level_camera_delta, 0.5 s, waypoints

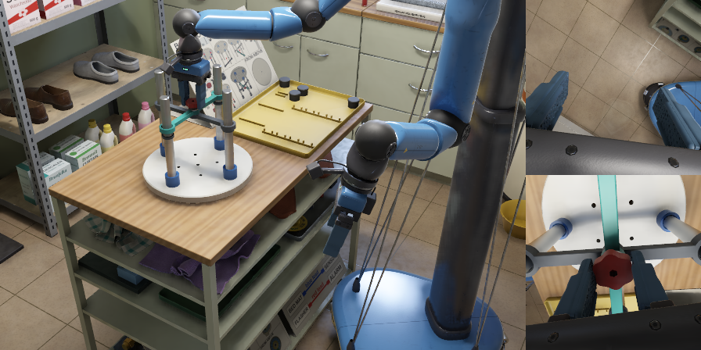R -195 813 1568, 0 100 0, -90 0 44, 40. L 137 816 995, -30 95 -6, 17 12 98, 94. Base. Camera 1047, 0 56 83, 100 1 0

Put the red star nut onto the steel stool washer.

R500502501500555500461 L499500501 B500500500
